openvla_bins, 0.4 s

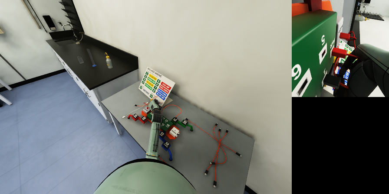R 121 76 937, 60 -11 79, -70 -56 45, 0, tips 22 42 128, 24 69 131, 8 54 76, -13 52 67. Base. Head 0 44. Camera 807, 0 -72 -69

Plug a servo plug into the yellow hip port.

128 132 132 128 128 128 1 129 134 125 129 123 124 128 128 128 128 128 128 128 128 128 128 128
